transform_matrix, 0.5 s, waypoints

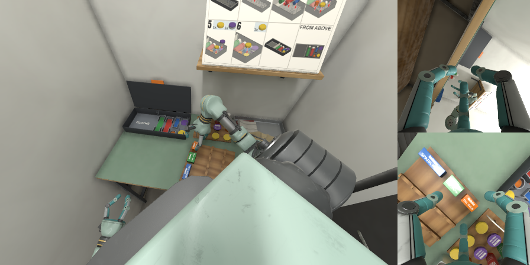R 404 -325 922, 10 30 -95, 79 -61 -11, 89, tips 0 -53 147, 46 26 147, -46 26 146. L 439 111 812, 66 -75 0, 66 58 49, 33, tips 0 25 147, 21 -12 147, -22 -12 147. Base. Head -42 52. Camera 80 -51 1538, 46 -41 -79, -67 -74 0
right matrix: 0.610 0.786 0.097 0.404 0.737 -0.608 0.296 -0.325 0.292 -0.109 -0.950 0.922; gripper: 0.089; thumb: 0.000 -0.053 0.147; index: 0.046 0.026 0.147; middle: -0.046 0.026 0.146
left matrix: 0.365 0.656 0.661 0.439 0.321 0.578 -0.750 0.111 -0.874 0.486 0.000 0.812; gripper: 0.033; thumb: 0.000 0.025 0.147; index: 0.021 -0.012 0.147; middle: -0.022 -0.012 0.147
base: 0.000 0.000 0.000
head: -0.733 0.908

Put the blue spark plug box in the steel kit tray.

right matrix: 0.496 0.868 -0.021 0.401 0.854 -0.484 0.190 -0.217 0.155 -0.112 -0.982 0.928; thumb: 0.000 -0.053 0.146; index: 0.045 0.026 0.147; middle: -0.045 0.026 0.146
left matrix: 0.365 0.656 0.661 0.439 0.320 0.578 -0.751 0.111 -0.874 0.485 0.001 0.812
